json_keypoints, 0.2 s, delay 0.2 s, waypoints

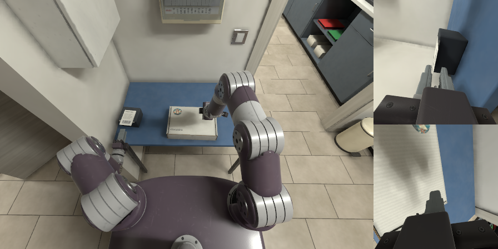R 585 -104 146, 59 9 -80, 81 -3 59, 0. L 482 383 74, 100 1 -1, -1 1 -100, 19. Base. Head 0 58. Camera 12 2 915, 53 0 -85, 0 -100 0
{"right": {"points": [514.4, -114.7, 242.3, 577.3, -103.5, 140.3, 593.4, -104.0, 152.1]}, "left": {"points": [361.9, 382.0, 75.2, 481.7, 383.3, 54.2, 482.1, 383.0, 93.4]}, "base": [0.0, 0.0, 0.000], "head": [0.000, 1.012]}

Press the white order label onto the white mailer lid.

{"right": {"points": [514.3, -115.0, 242.7, 576.9, -103.5, 140.5, 593.1, -104.0, 152.3]}, "left": {"points": [364.3, 369.6, 76.4, 483.9, 373.9, 53.8, 484.5, 373.6, 96.0]}, "head": [-0.010, 1.009]}
